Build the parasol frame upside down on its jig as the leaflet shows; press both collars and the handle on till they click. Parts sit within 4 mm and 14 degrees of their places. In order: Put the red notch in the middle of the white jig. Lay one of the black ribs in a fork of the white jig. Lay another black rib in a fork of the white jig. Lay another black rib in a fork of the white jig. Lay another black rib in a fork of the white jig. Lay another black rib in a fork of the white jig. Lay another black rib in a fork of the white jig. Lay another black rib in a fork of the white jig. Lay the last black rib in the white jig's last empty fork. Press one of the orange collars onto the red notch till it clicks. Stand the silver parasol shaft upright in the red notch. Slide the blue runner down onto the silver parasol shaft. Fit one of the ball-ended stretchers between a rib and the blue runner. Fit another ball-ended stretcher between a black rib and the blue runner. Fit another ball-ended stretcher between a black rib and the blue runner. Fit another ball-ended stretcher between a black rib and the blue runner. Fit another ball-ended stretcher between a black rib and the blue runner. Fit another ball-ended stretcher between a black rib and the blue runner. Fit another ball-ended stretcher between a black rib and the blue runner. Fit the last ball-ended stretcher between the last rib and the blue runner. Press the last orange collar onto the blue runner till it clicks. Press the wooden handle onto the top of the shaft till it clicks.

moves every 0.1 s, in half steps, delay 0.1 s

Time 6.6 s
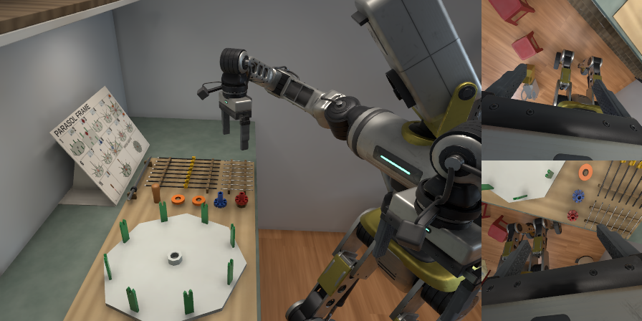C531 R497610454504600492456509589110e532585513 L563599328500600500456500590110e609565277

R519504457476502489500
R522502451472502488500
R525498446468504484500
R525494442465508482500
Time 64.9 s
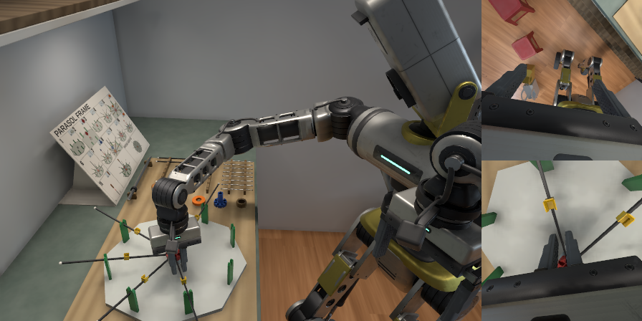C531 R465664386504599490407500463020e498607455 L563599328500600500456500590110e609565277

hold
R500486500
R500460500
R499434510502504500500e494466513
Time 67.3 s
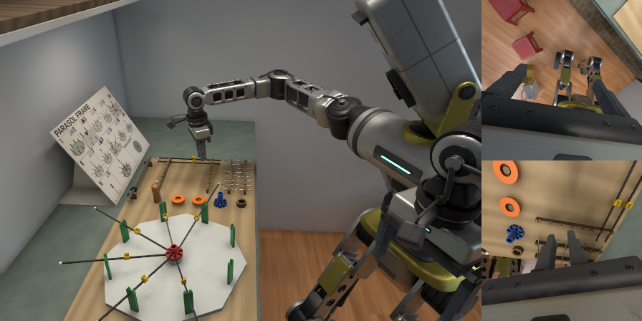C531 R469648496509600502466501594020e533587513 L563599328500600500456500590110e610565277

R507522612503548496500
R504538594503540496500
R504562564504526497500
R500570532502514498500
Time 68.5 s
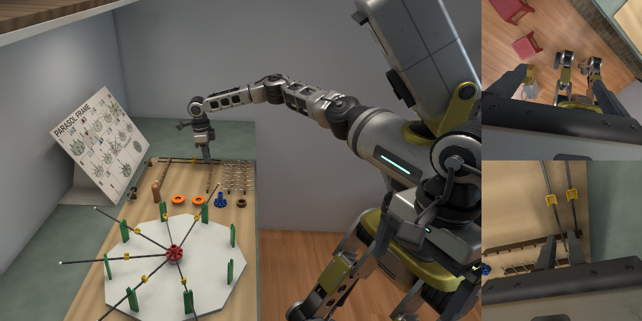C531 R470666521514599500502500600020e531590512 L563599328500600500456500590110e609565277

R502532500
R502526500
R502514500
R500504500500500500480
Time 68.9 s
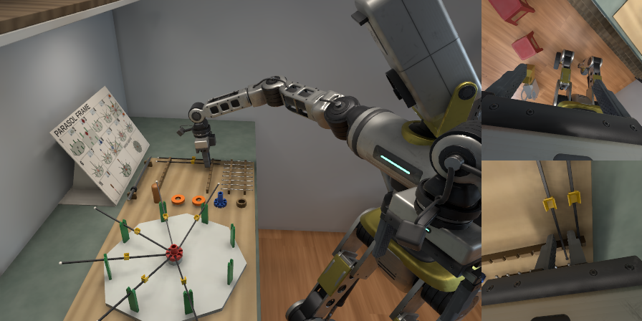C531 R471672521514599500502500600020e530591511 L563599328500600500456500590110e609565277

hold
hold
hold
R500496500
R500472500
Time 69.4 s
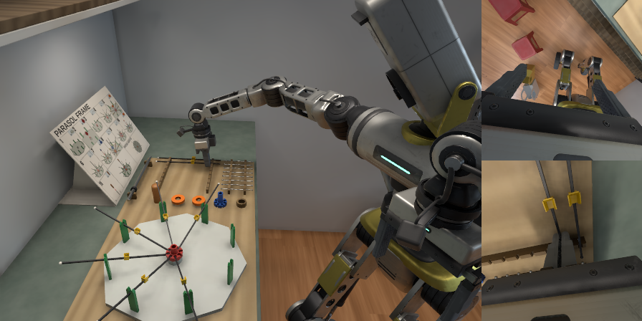C531 R471672521514599500502500600002e530592511 L563599328500600500456500590110e609565277

R500440498
R498408498
R499392490500494500500
R501400462498476502500
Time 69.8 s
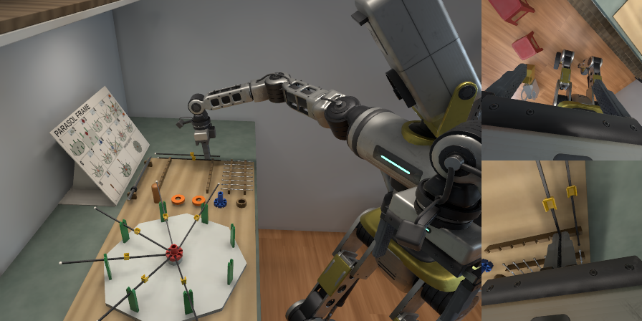C531 R471660521514599500502500600002e533588513 L563599328500600500456500590110e609565277

R501422429496456503500
R501456403497438504500
R503486389497430504500
R505500382495426505500
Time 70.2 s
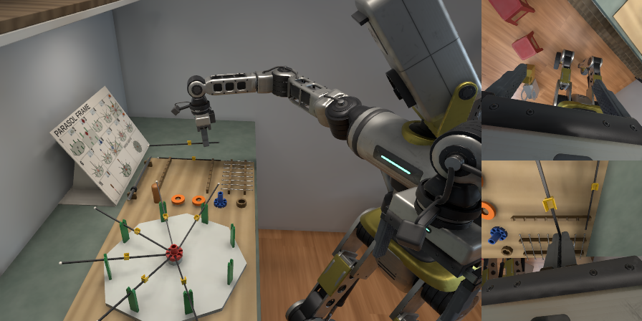C531 R471643507511599502472501596002e536585515 L563599328500600500456500590110e609565277

R502504379495426505500
R502504381495426505500
R502502381495426505500
R502500381494426503500
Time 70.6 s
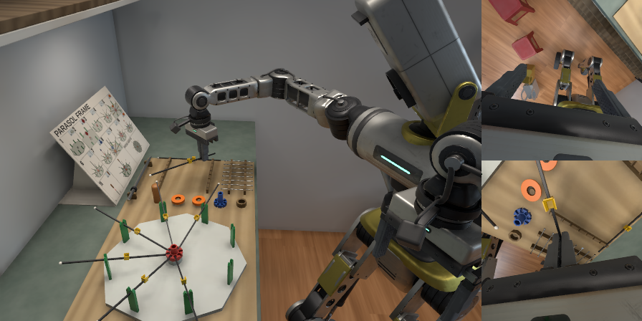C531 R472644482505600504426501567002e532587513 L563599328500600500456500590110e609565277

R504500380494426503500
R504502380492426503500e451522462
R504502380492426501500
R504500380494426499500
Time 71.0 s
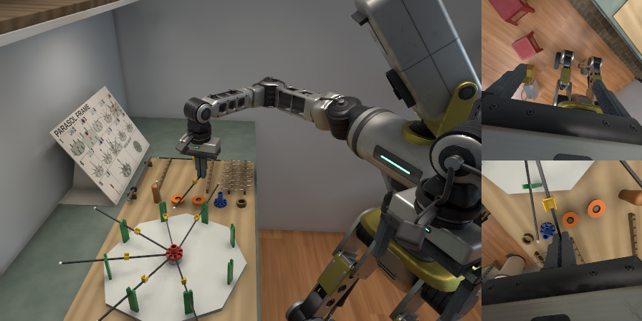C531 R472644456501600502402501517002e523592506 L563599328500600500456500590110e609565277

R506502380494426497500
R506502380494428497500
R506502380494428497500
R506500380494426497500
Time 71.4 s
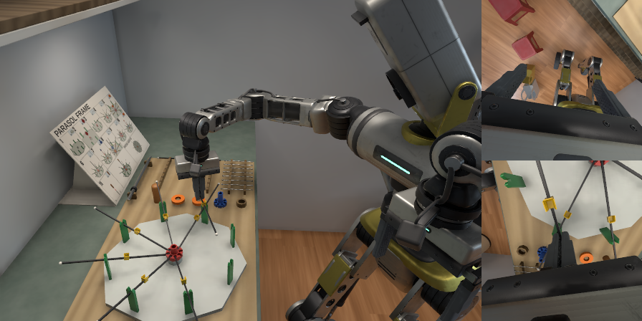C531 R474644430503600498407502463002e510598492 L563599328500600500456500590110e609565277

R507502382494426497500
R505508388494432497500e464506408
R505518400494438497500
R501538429494454499500
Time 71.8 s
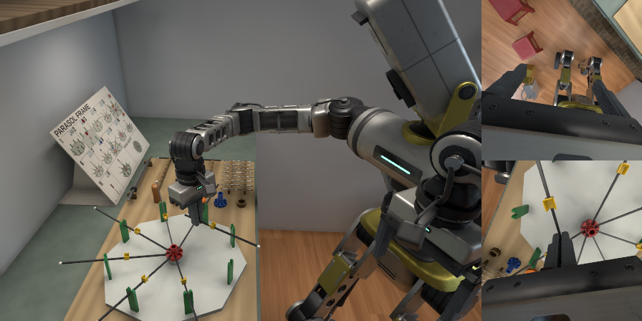C531 R475645405508600497440502420002e500602471 L563599328500600500456500590110e609565277

R498560458496472499500
R496564482498488500500
R495552495498496500500
R498530502
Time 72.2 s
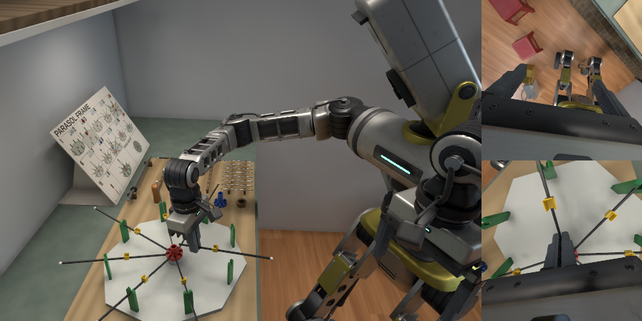C531 R475656394510599496461501408002e499606462 L562599328500600500456500590110e609565277

hold
hold
hold
R496510501
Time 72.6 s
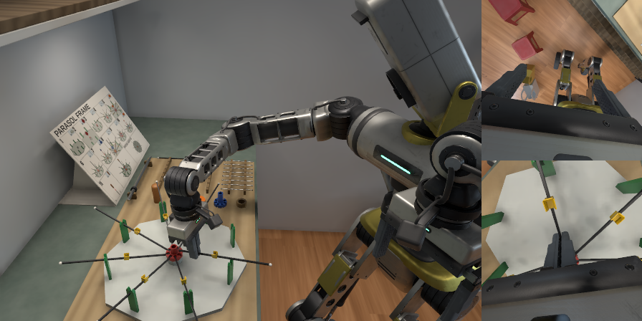C531 R475659394510599496461500408002e499608462 L563599328500600500456500590110e609565277

R494520503
R496524503
R498520500
R500514500
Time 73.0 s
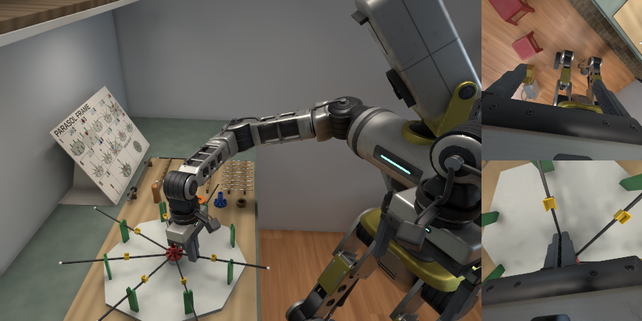C531 R474663394510599496461500408002e499609462 L563599328500600500456500590110e610565277

hold
hold
R500500500500500500518
hold
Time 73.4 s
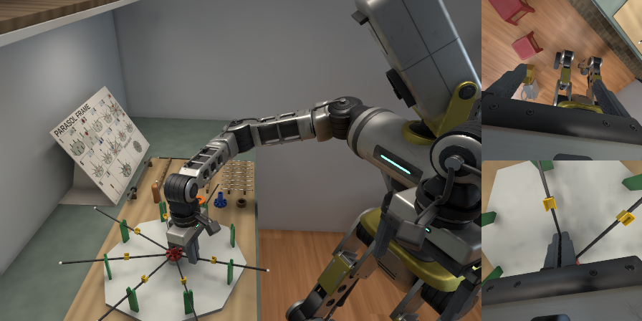C531 R474664394510599496461500408002e500610462 L563599328500600500456500590110e610565277

hold
hold
R500494500
R500472500
R498446502500502500500
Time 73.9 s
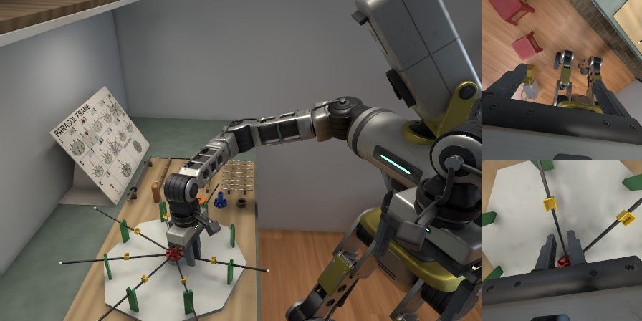C531 R474664394510599496461500408020e500610462 L563599328500600500456500590110e609565277

R498424518502510502500
R497416539502522502500
R491438572504542501500
R489468602504560501500e521476584
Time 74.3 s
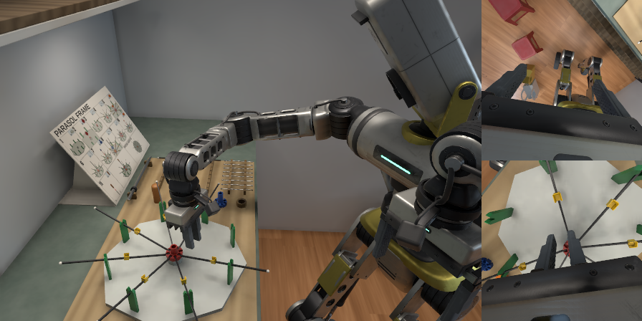C531 R473649398508600496453500412020e499604466 L563599328500600500456500590110e609565277

R487488617506568501500
R487494619506570503500
R489498618506570503500
R489498618506570503500
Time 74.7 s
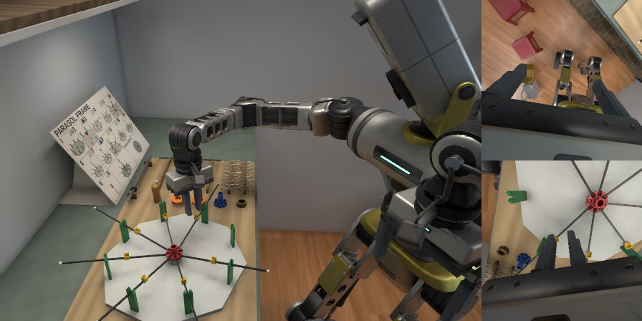C531 R471645422505600497418502443020e505600485 L563599328500600500456500590110e609565277

R487498619506570503500
R487498619506570501500
R492498620506570501500
R493500618506570501500
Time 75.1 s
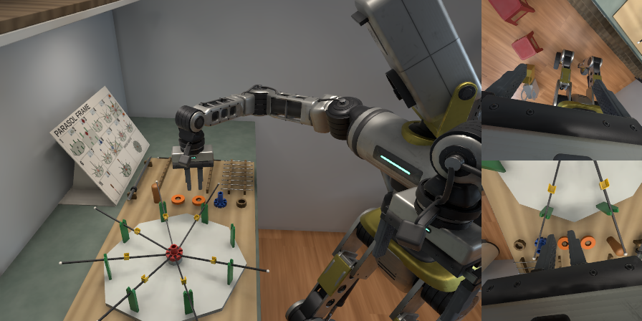C531 R468644448501600500400501492020e517596500 L563599328500600500456500590110e609565277

R500506619506570497500
R502510619505570495500
R504510619505570495500
R506512618505570495500
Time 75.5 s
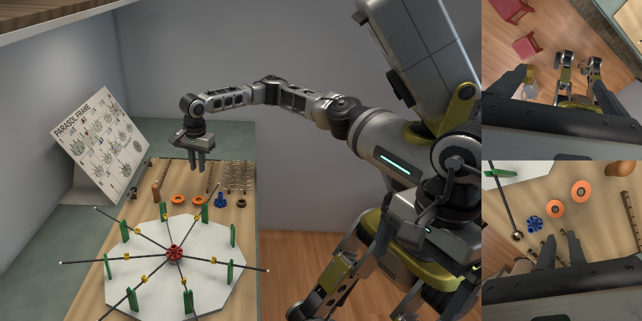C531 R468645473503600502410502544020e527590510 L563599328500600500456500590110e609565277

R507512616505570495500
R507512616505570495500
R505512616505570495500
R505512616505568495500
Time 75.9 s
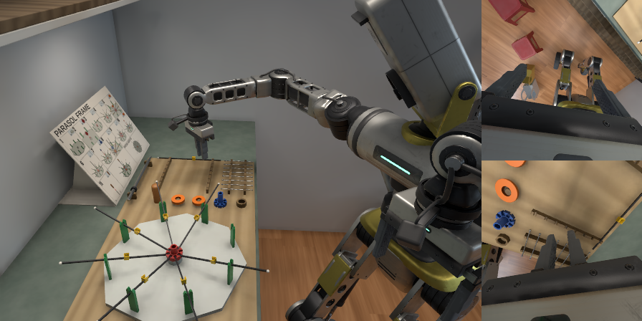C531 R469648499508600503445502583020e534586514 L563599328500600500456500590110e610565277

R506518610505564495500
R507528598503558496500
R503550570504542497500
R501566540502524500500
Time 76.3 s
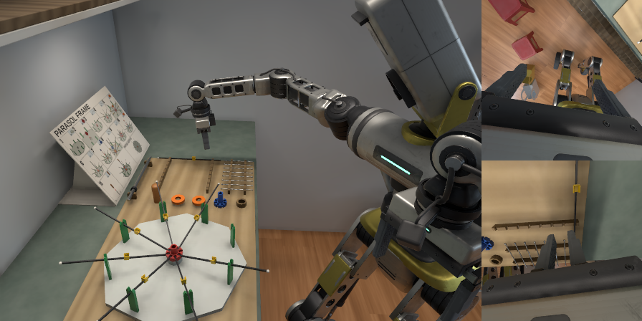C531 R471652522513599500490501600020e534586514 L563599328500600500456500590110e610565277

R500564516502510500500
R499550504
R500528500
hold
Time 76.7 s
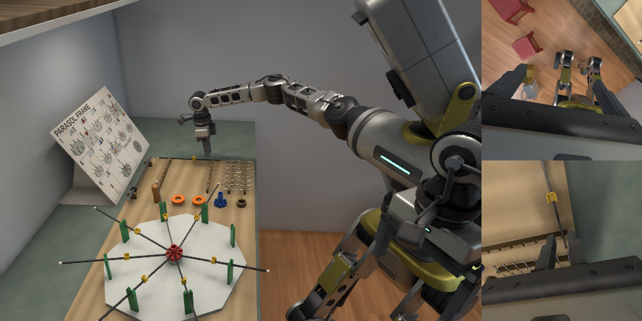C531 R471664528514599500502500600020e531591512 L563599328500600500456500590110e610565277

R500500500500500500500
hold
hold
R500514500
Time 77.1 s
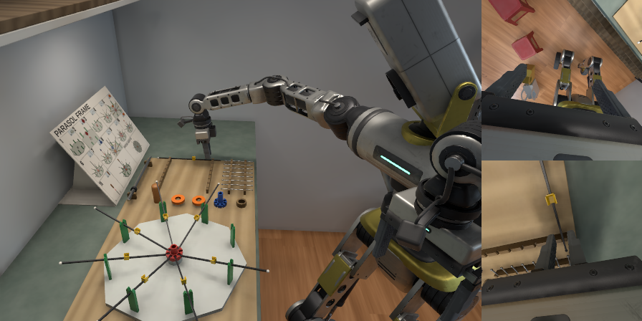C531 R471666528514599500502500600020e530591512 L563599328500600500456500590110e609565277

R500526500
R500532500
R500526500
R502514500
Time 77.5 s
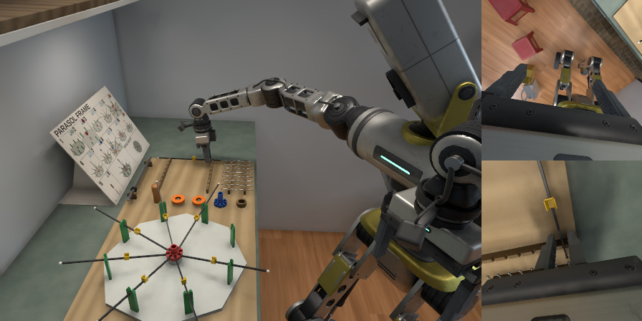C531 R471671528514599500502500600020e529593511 L563599328500600500456500590110e609565277

R500504500500500500480
hold
hold
hold
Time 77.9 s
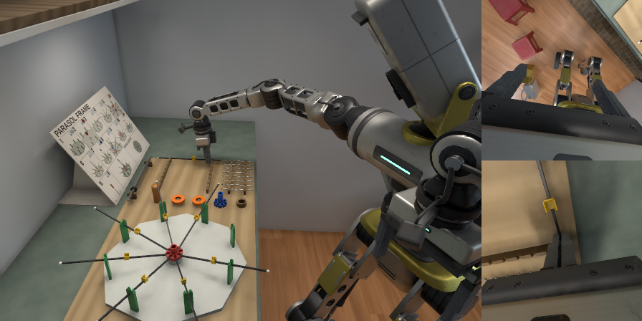C531 R471672528514599500502500600002e529593511 L563599328500600500456500590110e609565277

R500496500
R500472500
R500442500
R500410498
R499394492500494500500
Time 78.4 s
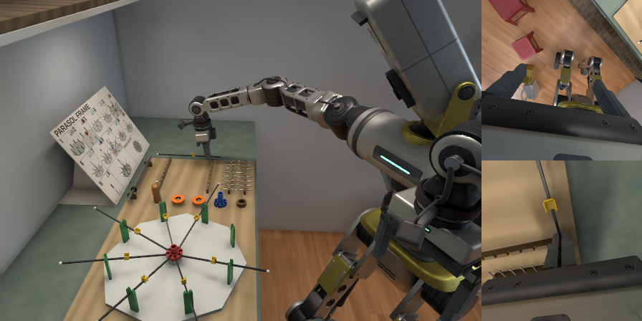C531 R471666528514599500502500600002e530591512 L562599328500600500456500590110e609565277

R502400469498474502500
R503422443498450502500
R502454425498436502500
R501482415496430503500
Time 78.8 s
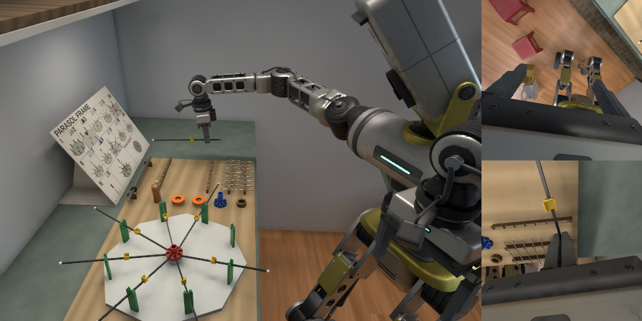C531 R471646521512599502483500598002e536585515 L563599328500600500456500590110e609565277

R503498413496426503500
R503502413497426504500
R503502413495426505500
R503502413494428503500
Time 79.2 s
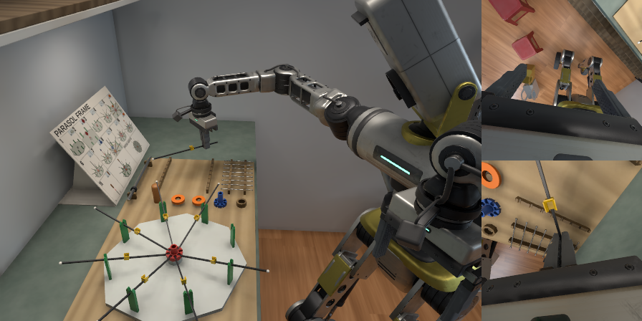C531 R471643503507600506434500575002e537583516 L563599328500600500456500590110e609565277

R503502413494428501500
R502500411496426501500
R502500411494426501500
R502500411494428501500
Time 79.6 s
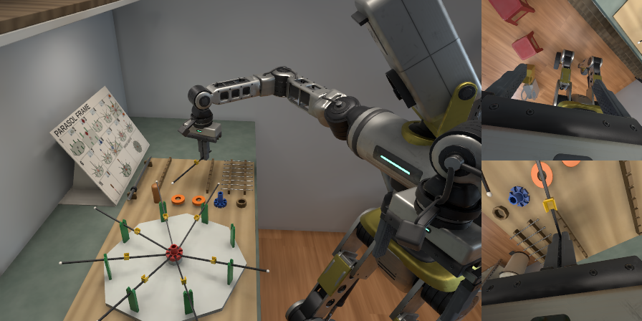C531 R472644484503600505404501530002e534585514 L563599328500600500456500590110e609565277

R503502413494428499500
R505502413494428499500e463518477
R505502413494428499500e460516473
R504500411494426499500e457518467
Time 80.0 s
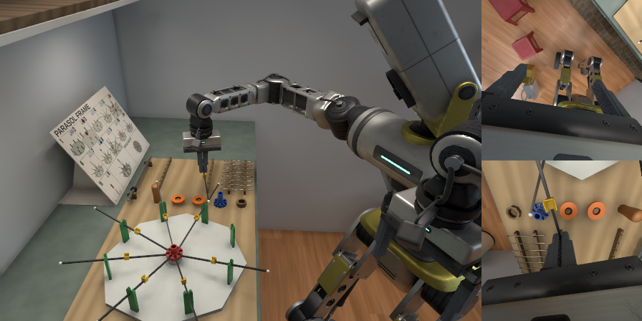C531 R473644465501600502403502476002e528590510 L563599328500600500456500590110e609565277

R504500411496426499500e455522462
R505500413496428497500
R505502413496428497500
R505502413497426496500
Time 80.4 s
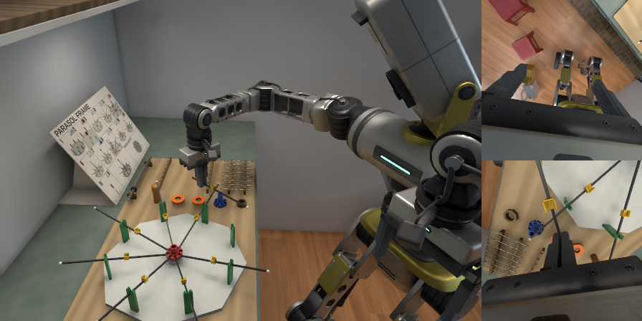C531 R474644446503600499430501428002e518595502 L563599328500600500456500590110e609565277

R507500412497426496500
R507500412497428494500
R505502415499428494500
R505504417499428496500
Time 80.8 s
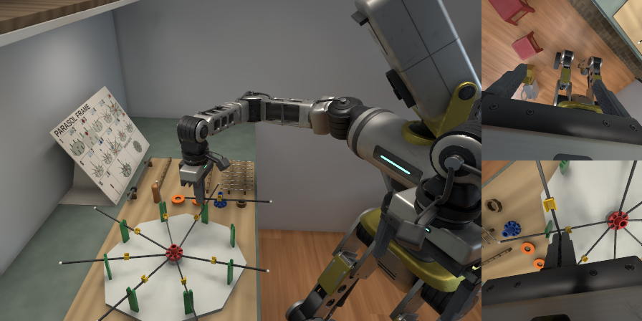C531 R475644427506600500478501402002e508599488 L563599328500600500456500590110e609565277

R504510425497436496500
R502520435497446496500
R500540452500460498500e486510455
R498558468500474498500
